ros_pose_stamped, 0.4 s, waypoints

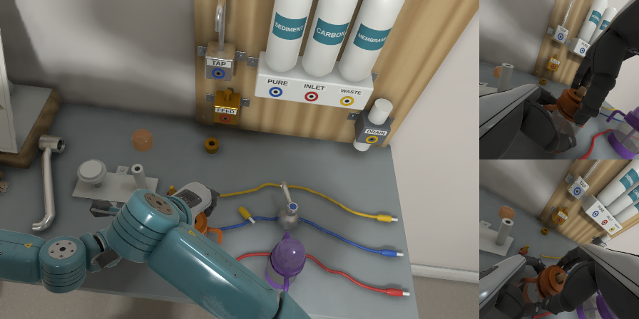R 434 -53 104, 0 0 -100, 99 -15 0, 60, tips 13 9 125, 21 85 126, 4 84 125. L 435 -47 48, 31 -85 -42, -94 -35 0, 51, tips 15 -13 124, 21 -79 125, 4 -79 126. Base. Camera 185 -211 731, 54 18 -82, 42 -90 8
right_pose: {position: {x: 0.4336, y: -0.0526, z: 0.1036}, orientation: {x: -0.758, y: -0.652, z: 0.001, w: 0.001}}
right_gripper: {position: 0.0601}
right_thumb: {thumb_x: 0.0133, thumb_y: 0.0093, thumb_z: 0.1246}
right_index: {index_x: 0.0209, index_y: 0.0849, index_z: 0.1258}
right_middle: {middle_x: 0.0039, middle_y: 0.0839, middle_z: 0.1253}
left_pose: {position: {x: 0.4349, y: -0.0472, z: 0.0475}, orientation: {x: 0.692, y: -0.482, z: 0.441, w: 0.307}}
left_gripper: {position: 0.0513}
left_thumb: {thumb_x: 0.0153, thumb_y: -0.0125, thumb_z: 0.1243}
left_index: {index_x: 0.0214, index_y: -0.0785, index_z: 0.1253}
left_middle: {middle_x: 0.0043, middle_y: -0.0792, middle_z: 0.1256}
base: {forward: 0.0000, left: 0.0000, turn_left: 0.000}

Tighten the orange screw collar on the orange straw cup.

right_pose: {position: {x: 0.4346, y: -0.0525, z: 0.1042}, orientation: {x: -0.542, y: -0.840, z: 0.001, w: 0.000}}
right_gripper: {position: 0.0629}
right_thumb: {thumb_x: 0.0149, thumb_y: 0.0081, thumb_z: 0.1246}
right_index: {index_x: 0.0208, index_y: 0.0859, index_z: 0.1258}
right_middle: {middle_x: 0.0038, middle_y: 0.0855, middle_z: 0.1253}
left_pose: {position: {x: 0.4343, y: -0.0473, z: 0.0479}, orientation: {x: 0.692, y: -0.484, z: 0.440, w: 0.306}}
left_gripper: {position: 0.0366}
left_thumb: {thumb_x: 0.0184, thumb_y: -0.0467, thumb_z: 0.1162}
left_index: {index_x: 0.0209, index_y: -0.0575, index_z: 0.1204}
left_middle: {middle_x: 0.0043, middle_y: -0.0672, middle_z: 0.1231}
base: {forward: 0.0001, left: 0.0000, turn_left: 0.000}
